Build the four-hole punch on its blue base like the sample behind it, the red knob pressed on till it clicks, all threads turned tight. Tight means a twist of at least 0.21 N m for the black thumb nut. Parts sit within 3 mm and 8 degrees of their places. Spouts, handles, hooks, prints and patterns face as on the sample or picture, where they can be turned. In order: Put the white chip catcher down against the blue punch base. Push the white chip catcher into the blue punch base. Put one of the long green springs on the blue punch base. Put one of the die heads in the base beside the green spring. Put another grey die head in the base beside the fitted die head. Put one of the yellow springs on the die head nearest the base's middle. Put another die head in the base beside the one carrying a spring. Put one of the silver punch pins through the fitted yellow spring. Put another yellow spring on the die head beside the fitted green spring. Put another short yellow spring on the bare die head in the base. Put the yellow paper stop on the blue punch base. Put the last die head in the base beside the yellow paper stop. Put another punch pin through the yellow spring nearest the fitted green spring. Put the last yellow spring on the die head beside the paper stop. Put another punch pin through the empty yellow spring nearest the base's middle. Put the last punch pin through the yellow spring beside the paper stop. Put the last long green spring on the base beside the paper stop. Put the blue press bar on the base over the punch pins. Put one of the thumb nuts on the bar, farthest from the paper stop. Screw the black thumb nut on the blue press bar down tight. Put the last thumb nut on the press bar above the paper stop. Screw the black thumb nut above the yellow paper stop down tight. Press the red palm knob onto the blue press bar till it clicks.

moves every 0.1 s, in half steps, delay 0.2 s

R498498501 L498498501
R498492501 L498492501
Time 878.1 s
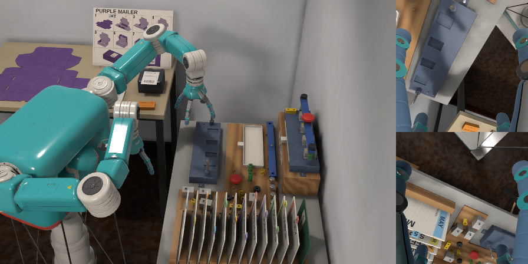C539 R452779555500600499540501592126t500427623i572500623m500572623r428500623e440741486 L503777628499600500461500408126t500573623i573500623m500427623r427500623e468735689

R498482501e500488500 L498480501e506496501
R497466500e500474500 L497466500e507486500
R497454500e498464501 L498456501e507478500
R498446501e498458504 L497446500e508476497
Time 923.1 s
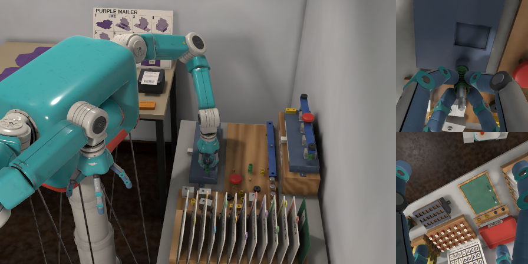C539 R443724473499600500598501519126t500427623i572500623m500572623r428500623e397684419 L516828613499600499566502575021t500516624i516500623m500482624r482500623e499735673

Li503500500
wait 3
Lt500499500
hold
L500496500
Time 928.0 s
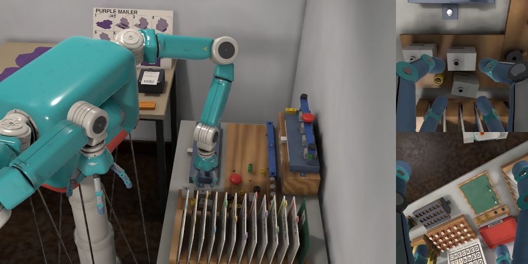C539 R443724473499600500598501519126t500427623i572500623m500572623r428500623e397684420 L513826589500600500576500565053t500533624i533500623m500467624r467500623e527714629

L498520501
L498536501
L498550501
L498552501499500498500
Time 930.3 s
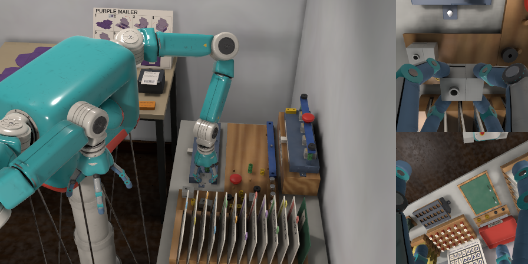C539 R443724473499600500598501519126t500427623i572500623m500572623r428500623e397684419 L513817591501600500576500565039t500526623i526500623m500473623r473500623e527705636

L514482602500502500500e457482602
L514494602e453490590
L512502593e455492576
L510520567e474508539
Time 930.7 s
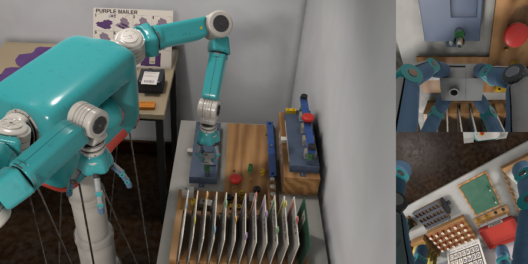C539 R443724473499600500598501519126t500427623i572500623m500572623r428500623e397684419 L516810611501600500576500565039t500526623i526500623m500473623r473500623e518699658

L507538540
L502552516
L500556503
L500558500
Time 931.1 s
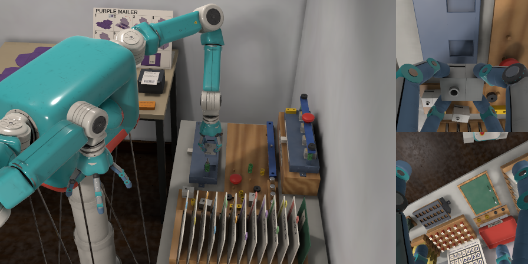C539 R443724473499600500598501519126t500427623i572500623m500572623r428500623e397684419 L518817623500600500576500564039t500526623i526500623m500473623r473500623e515703662

L500554500
L497542500
L497528500
L500512500
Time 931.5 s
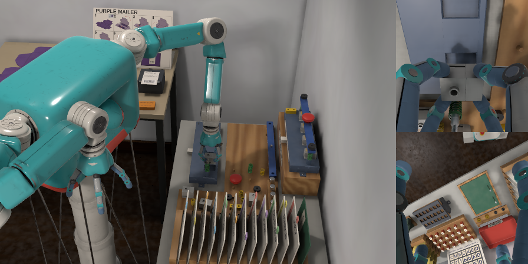C539 R443724473499600500598501519126t500427623i572500623m500572623r428500623e397684420 L518830623500600500577500564039t500526623i526500623m500473623r473500623e517713658

L500500500500500500500
hold
hold
L498502501500498500500
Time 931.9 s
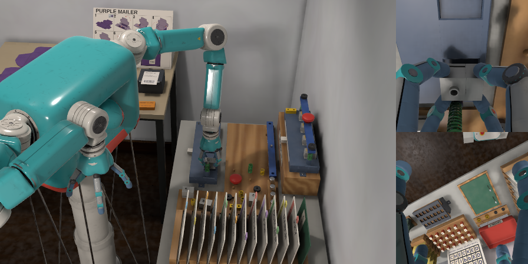C539 R443724473499600500598501519126t500427623i572500623m500572623r428500623e397684420 L518833623500600500576500564039t500526623i526500623m500473623r473500623e518715657

L498506501500496500500
L498508501
L498508501
L500506500
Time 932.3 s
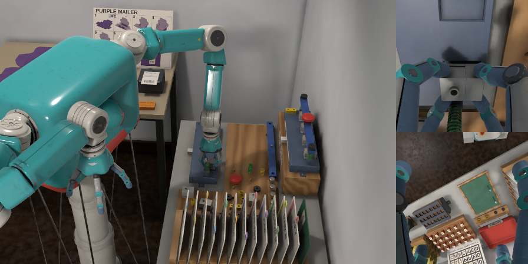C539 R443724473499600500598501519126t500427623i572500623m500572623r428500623e397684420 L518835624500600500575500566039t500526623i526500623m500473623r473500623e518717657

L500506500
hold
hold
hold
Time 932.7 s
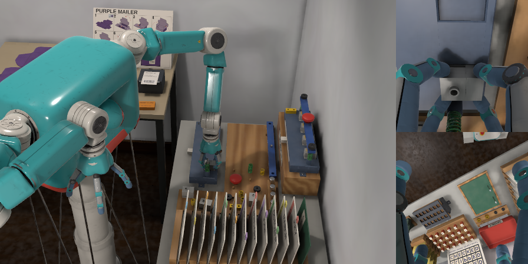C539 R443724473499600500598501519126t500427623i572500623m500572623r428500623e397684420 L518837623500600500575500566039t500526623i526500623m500473623r473500623e518718656

L498498501t500488495i483500493m500517493r517500493
Lt500496498i494500498m500506498r506500498
Lt500501500i501500500m500499500r499500500
Lt500502500i502500500m500498500r498500500
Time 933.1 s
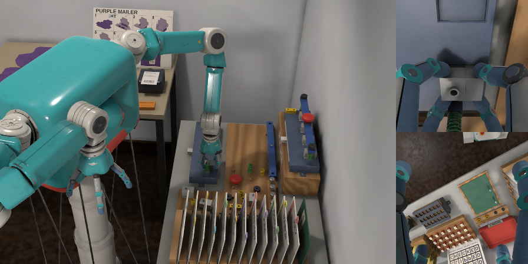C539 R443724473499600500598501519126t500427623i572500623m500572623r428500623e397684420 L518837624500600500575500566042t500527623i528500623m500472623r471500623e518718656

Lt500503500i503500500m500497500r497500500
Lt500504500i504500500m500496500r496500500
Lt500507500i507500500m500494500r493500500
Li505500500r495500500
Lt500503500m500497500r498500500
hold
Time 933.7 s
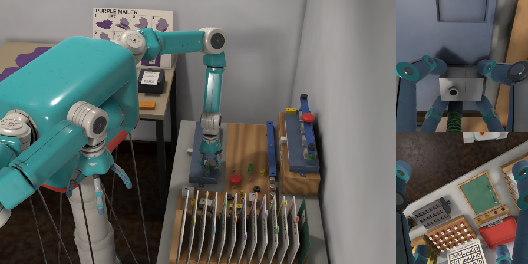C539 R443724473499600500598501519126t500427623i572500623m500572623r428500623e397684420 L518837624500600500575500566054t500534623i534500623m500466623r465500623e518718656

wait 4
L498496501
L498484501
L498468501
L500442500
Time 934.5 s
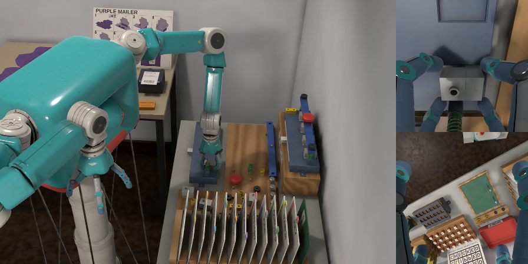C539 R443724473499600500598501519126t500427623i572500623m500572623r428500623e397684420 L518836624500600500575500566057t500535623i535500623m500465623r464500623e518717657

L499418498
L497406492
L494414479500502500500
L493454448500508500500
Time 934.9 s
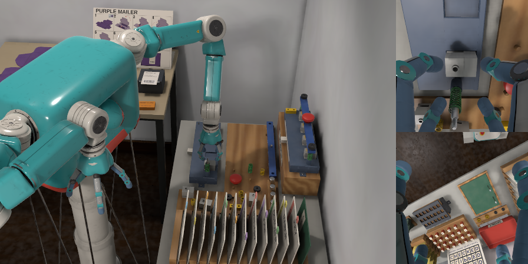C539 R443724473499600500598501519126t500427623i572500623m500572623r428500623e397684420 L518820623500600500575500566057t500535623i535500623m500465623r464500623e515705662

L492496419500512500500
R502498499 L490518403500512500500e544536419
L489526398500512500500e541542412
L489528398500512500500e533546410
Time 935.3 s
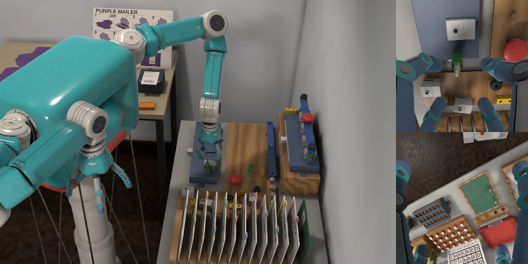C539 R443724473499600500598501519126t500427623i572500623m500572623r428500623e397684420 L516816607500600500580500560057t500535623i535500623m500465623r464500623e521706652

L487528400500512500500
L487526405500512500500
L488522414500512500500
L492516439500508500500
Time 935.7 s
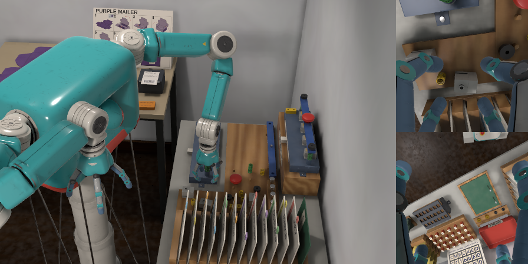C539 R443724473499600500598501519126t500427623i572500623m500572623r428500623e397684420 L514823585500600500585500552057t500535623i535500623m500465623r464500623e527716632

L495508466500504500500
L496502485
hold
hold
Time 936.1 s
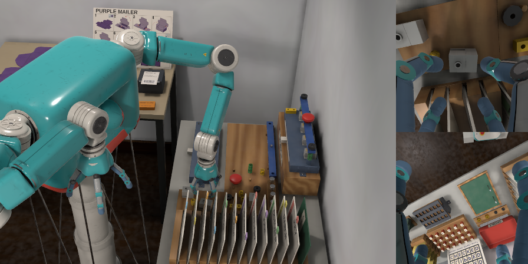C539 R443724473499600500598501519126t500427623i572500623m500572623r428500623e397684420 L513826575500600500587500549057t500535623i535500623m500465623r464500623e527720624

hold
L498508501
L500520500
L500538500500502500500
L503550500
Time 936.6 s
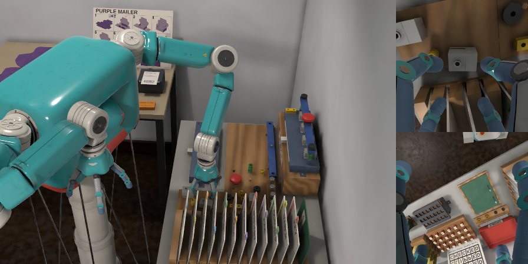C539 R443724473499600500598501519126t500427623i572500623m500572623r428500623e397684420 L513827575500600500587500549057t500535623i535500623m500465623r464500623e527722623

L501552502
L498544501t500496500i496500500m500504500r504500500
L498530501t500495500i495500500m500505500
L500518500t500495500m500505500r505500500
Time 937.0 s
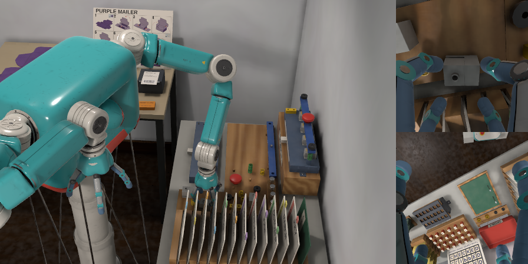C539 R444724473499600500598501519126t500427623i572500623m500572623r428500623e397684420 L513838575500600500588500548057t500535623i535500623m500465623r465500623e525730621

Lt500495500i495500500m500505500r504500500
L498500501t500495500i496500500m500505500r504500500
Lt500501500i495500500m500505500r504500500
Lt500499500i499500500m500501500r501500500
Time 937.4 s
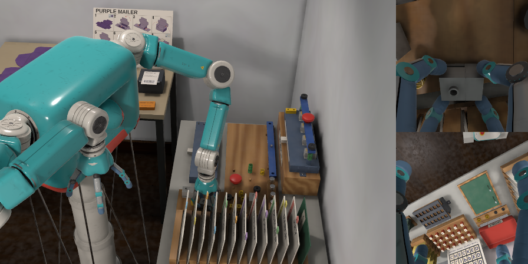C539 R443724473499600500598501519126t500427623i572500623m500572623r428500623e397684420 L514842575500600500588500548045t500529623i530500623m500470623r470500623e524732620

Lt500493498i491500498m500509497r509500498
Lt500486495i483500494m500518493r517500494
Lt500482493i477500490m500524489r523500490
Lt500484493
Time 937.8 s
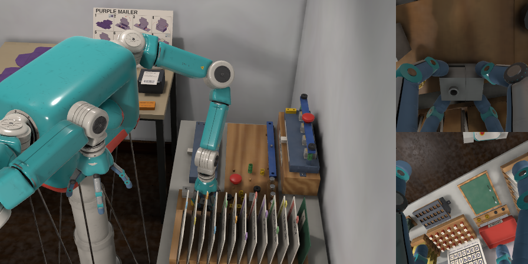C539 R443724473499600500598501519126t500427623i572500623m500572623r428500623e397684420 L513842575500600500588500548041t500527623i527500623m500473623r472500623e524732620

Lm500522490
L498484501
L498466501
L500438500e514452512
L498414501e518432517
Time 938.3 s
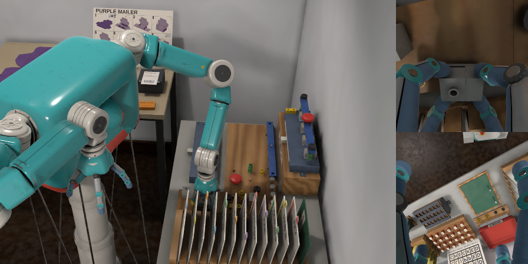C539 R444724473499600500598501519126t500427623i572500623m500572623r428500623e397684420 L513839576500600500588500548040t500526623i526500623m500473623r473500622e525730621

L500402513
L500402530498498501500
L505418556498494501500
L507440582500492500500
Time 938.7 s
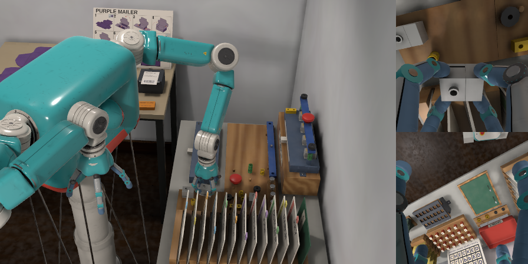C539 R444724473499600500598501519126t500427623i572500623m500572623r428500623e397684420 L514819578500600500587500548040t500526623i526500623m500473623r473500622e527714628

L509466598500492500500
L509482603500492500500
L510490607500492500500
L510494607500492500500e460470577
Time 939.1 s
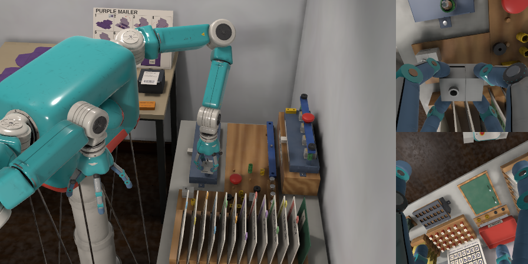C539 R443724473499600500598501519126t500427623i572500623m500572623r428500623e397684420 L516811599500600499584500554040t500526623i526500623m500473623r473500622e523704648

L509494608502490499500e457470570
L509494606502490499500e452478569
L509500606501492502500e446486571
L508508601500492500500e452490556
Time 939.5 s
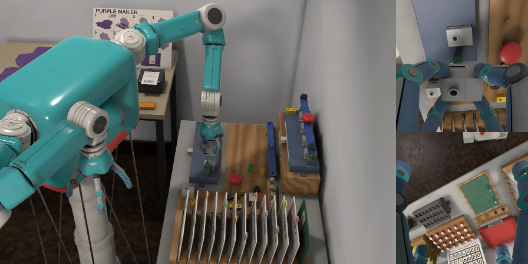C539 R443724473499600500598501519126t500427623i572500623m500572623r428500623e397684420 L518810622500600500580500560040t500526623i526500623m500473623r473500622e513698665

L506522581500492500500e473500530
L504536559e491516512
L505546536502498499500e504530499
L503552520502498499500e511544492
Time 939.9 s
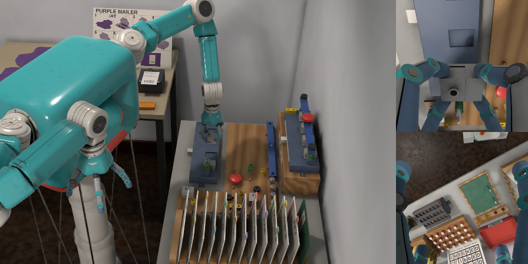C539 R443724473499600500598501519126t500427623i572500623m500572623r428500623e397684419 L520816640500600499577500564040t500526623i526500623m500473623r473500622e506698673

L500556510500498500500e518546484
L500556503e517548480
L500544500
L498530501
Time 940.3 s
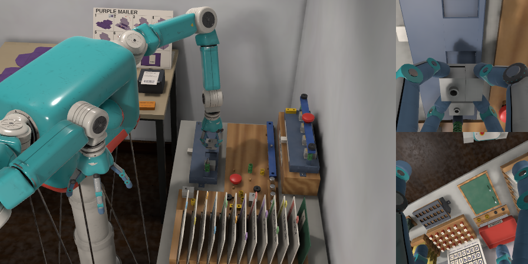C539 R443724473499600500598501519126t500427623i572500623m500572623r428500623e397684420 L520829643500600500576500564040t500526623i526500623m500473623r473500622e509708670

L498514501
hold
hold
L499500498502500499500
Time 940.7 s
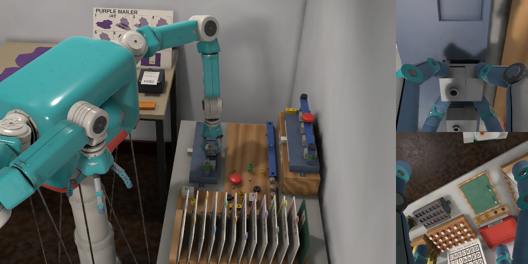C539 R443724473499600500598501519126t500427623i572500623m500572623r428500623e397684420 L520833643500600500576500565040t500526623i526500623m500473623r473500622e510712668

L499504498
L498506501502498499500
L498508501
L498508501
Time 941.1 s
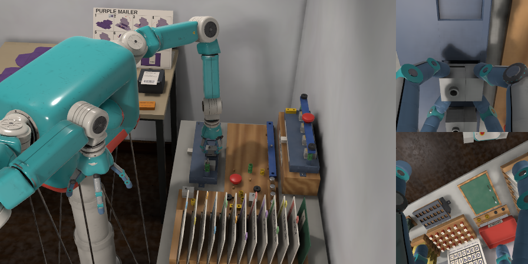C539 R443724473499600500598501519126t500427623i572500623m500572623r428500623e397684420 L520835643501600501576499565040t500526623i526500623m500473623r473500622e511714668

L498506501
L498502501
hold
hold
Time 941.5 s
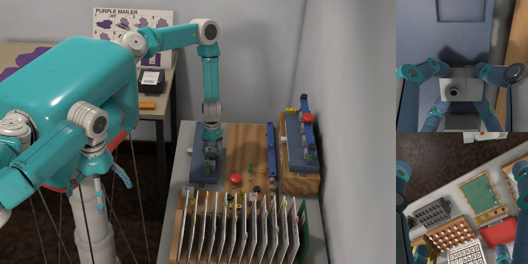C539 R443724473499600500598501519126t500427623i572500623m500572623r428500623e397684420 L520837643501600501576499565040t500526623i526500623m500473623r473500622e511715667

Lt500489496i484500493m500516494r516500494
Lt500496498i494500498m500506498r506500498
Lt500501500i501500500m500499500r499500500
Lt500502500i502500500m500498500r498500500
Lt500503500i503500500m500497500r497500500
Lt500504500i504500500m500496500r496500500
Lt500506500i506500500m500494500r494500500
Lr496500500
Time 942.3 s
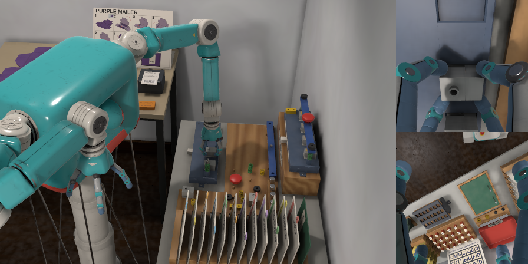C539 R443724473499600500598501519126t500427623i572500623m500572623r428500623e397684420 L520837643501600501576499565048t500531623i531500623m500469623r469500623e511715667

L500498500m500497500
Lm500499500
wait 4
L497496500
L497484500
L500470500t500496500i496500500m500504500r504500500
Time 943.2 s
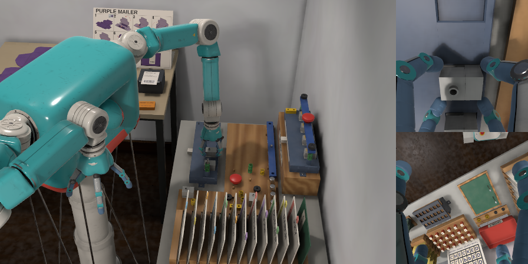C539 R443724473499600500598501519126t500427623i572500623m500572623r428500623e397684420 L520837643501600501576499565057t500535623i535500623m500465623r465500623e511715667

L510460497497492500500t500495500i495500500m500505500
L518456491496482501500t500495500i495500500r504500500
L529470486496472501500t500496500i495500500m500505500r504500500
L538486484494466499500i496500499m500504499r504500499
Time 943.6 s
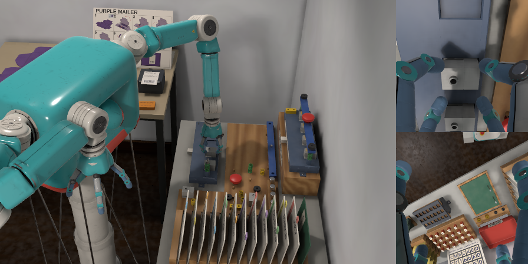C539 R443724473499600500598501519126t500427623i572500623m500572623r428500623e397684420 L522830643501600500573499568050t500531623i532500623m500468623r468500623e510709669

L541496482492464499500t500492498i489500497m500512497r512500497
L541498482493464498500t500498500i497500500m500503500r503500500
L541498482493464498500t500493497i490500497m500509497r509500497
L540498480492464496500t500503501i504500502m500495502r496500502
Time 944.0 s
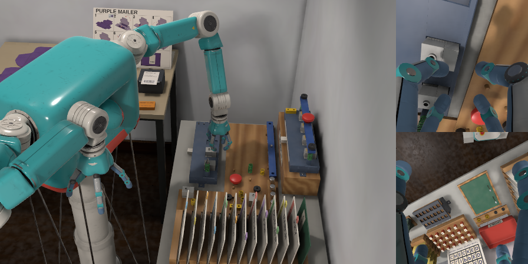C539 R443724473499600500598501519126t500427623i572500623m500572623r428500623e397684420 L530828639502600495553503585036t500525622i524500622m500476622r476500621e511709668

L538498481494464495500
L540498483495464494500m500494502r494500502
L540498483496464495500
L538498481494464495500
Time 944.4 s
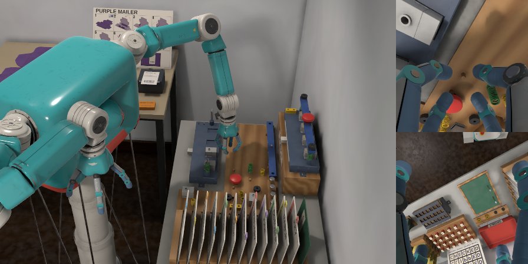C539 R443724473499600500598501519126t500427623i572500623m500572623r428500623e397684420 L539828634507599492528506596040t500527623i526500623m500474623r474500623e512712666

L538498481494464495500i501500500e509510486
L538498481495464494500e511508482
L540498480495464494500
L538498481494464495500
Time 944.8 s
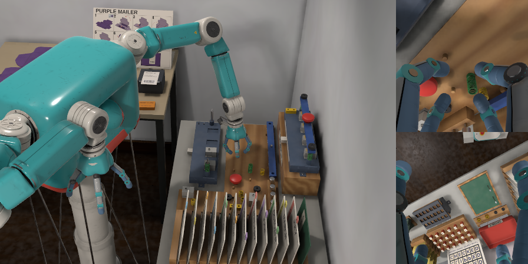C539 R443724473499600500598501519126t500427623i572500623m500572623r428500623e397684420 L548828630513599491501509600042t500527623i527500623m500472623r472500623e515714662

L540498483494464495500
L540498483495464494500
L540498480495464494500
L537498480494464495500
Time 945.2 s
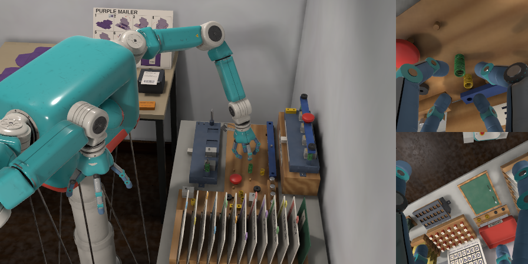C539 R443724473499600500598501519126t500427623i572500623m500572623r428500623e397684419 L558828626520598491473514595042t500527623i528500623m500472623r472500623e516717659

L534498485495470496500
L526498488498476497500
L514498495
L503496498499496498500
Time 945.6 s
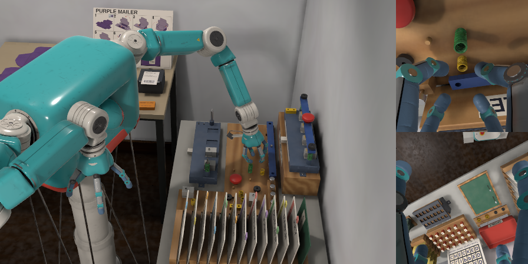C539 R443724473499600500598501519126t500427623i572500623m500572623r428500623e397684419 L566828622525597493451518586042t500527623i528500623m500472623r472500623e518720655

hold
hold
hold
R498502501e500510497
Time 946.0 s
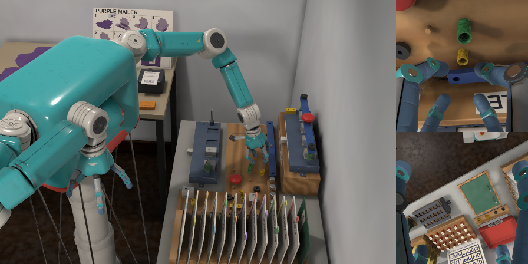C539 R443724473499600500598501519126t500427623i572500623m500572623r428500623e397684419 L567828621526596494448519583042t500527623i528500623m500472623r472500623e518721655

R498508501e510530497 Le503500500
R498514501e515544496 Le502500503
R499520498e515552496 Le499504508
R497526500e515556496 L498494501e497506512
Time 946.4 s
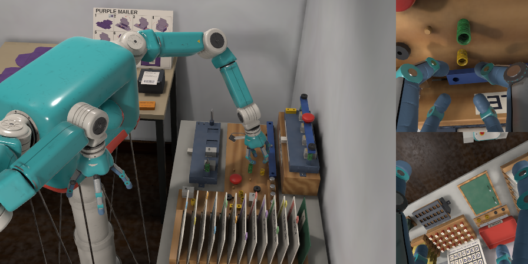C539 R443726473499600500598501520126t500427623i572500623m500572623r428500623e399689419 L567828621526596494448519583042t500527623i528500623m500472623r472500623e518721655

R498530501e513558498 Le497508512
R498534501e514562499 Le497510512
R498536501e514564499 Le495512514
R498538501e514564499 Le495514514
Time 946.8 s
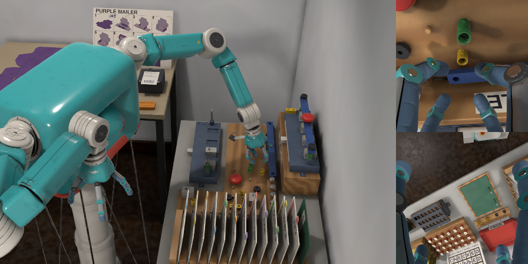C539 R443732473499600500598501519126t500427623i572500623m500572623r428500623e402702418 L567828621526596494448519583042t500527623i528500623m500472623r472500623e517723658

R498538501e513564500 Le494514512
R498536501e514562502 Le494514512
R498532501e516560501 L498498501e494514512
R498528501e513552500 Le494514509
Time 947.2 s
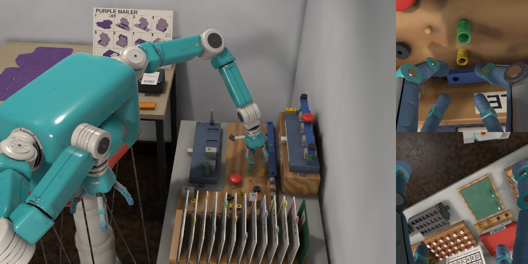C539 R443741473500600500598500519126t500427623i572500623m500572623r428500623e405716419 L567828621526596494448519583042t500527623i528500623m500472623r472500623e516725661

R497524500500502500500e511546502 Le498512507
R497518500e511540502 Le496510505
R498512501e510530503 L498500501e497506502
Re507516502 Le500508500
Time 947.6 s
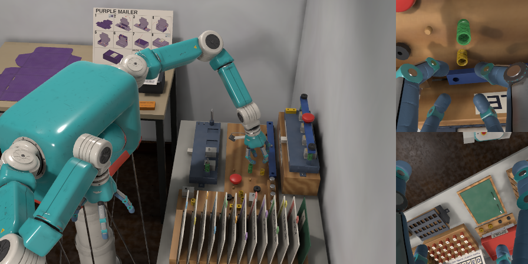C539 R443748473499600500598501519126t500427623i572500623m500572623r428500623e408726419 L567828621526596494448519583042t500527623i528500623m500472623r472500623e515728663

L500498500
hold
hold
hold
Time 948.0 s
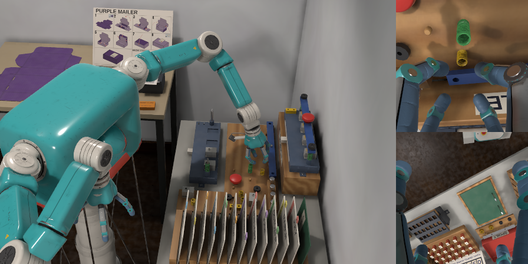C539 R443749473499600500598501519126t500427623i572500623m500572623r428500623e409728419 L567828621526596494448519583042t500527623i528500623m500472623r472500623e515728663

L498510501
L498522501
L498538501
L498552501502500499500
